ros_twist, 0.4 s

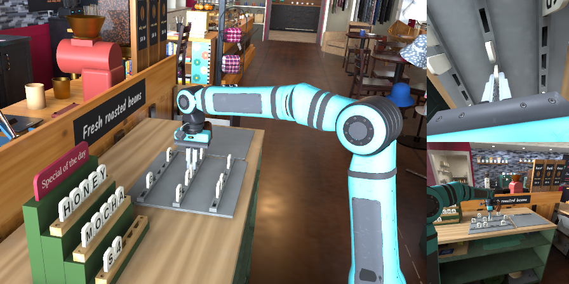R 721 -74 59, 0 0 -100, 91 41 0, 7. Base. Camera -20 912 624, 52 -77 -36, -82 -57 5

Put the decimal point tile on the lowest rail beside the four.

twist: {linear: {x: -0.001, y: 0.001, z: 0.047}, angular: {x: 0.00, y: 0.00, z: 0.00}}
gripper: {position: 0.000}
cmd_vel: {linear: {x: 0.000, y: 0.000}, angular: {z: 0.000}}
